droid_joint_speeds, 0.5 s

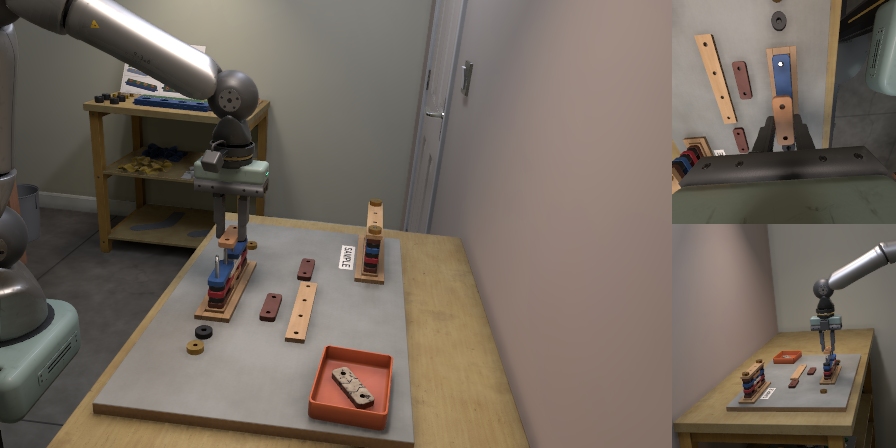R joints 54 2 -30 113 1 64 -84, 84 -391 129, 0 0 -100, 2 100 0, 25. Torso joints 404. Base. Camera -752 -579 501, 93 2 -38, 5 -99 8

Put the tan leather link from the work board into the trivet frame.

[0.00, -0.01, 0.00, 0.01, 0.00, -0.01, 0.00, 0.79, 0.000, 0.000, 0.000, 0.000]
